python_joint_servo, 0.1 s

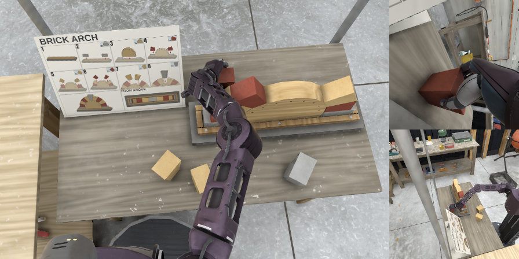R joints 84 22 -123 57 48 -48 53, 674 -232 825, 5 -50 -87, 100 9 0, 49, tips 13 8 105, 18 70 105, 3 70 105, -11 70 102, -23 73 92. Torso joints 650. Base. Camera 134 -161 1873, 32 1 -95, 3 -100 0
arm.servo_j([1.471, 0.389, -2.138, 0.988, 0.843, -0.834, 0.918])
arm.gripper.move(0.049)
arm.move_thumb(0.013, 0.008, 0.105)
arm.move_index(0.018, 0.070, 0.105)
arm.move_middle(0.003, 0.070, 0.105)
arm.move_ring(-0.011, 0.070, 0.102)
arm.move_little(-0.023, 0.073, 0.092)
torso.move(0.650)
base.move(0.000, 0.000, 0.000)

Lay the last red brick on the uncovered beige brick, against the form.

arm.servo_j([1.470, 0.388, -2.138, 0.987, 0.842, -0.835, 0.919])
arm.gripper.move(0.034)
arm.move_thumb(0.017, 0.051, 0.091)
arm.move_index(0.017, 0.044, 0.099)
arm.move_middle(0.004, 0.055, 0.102)
arm.move_ring(-0.010, 0.063, 0.102)
arm.move_little(-0.023, 0.072, 0.092)
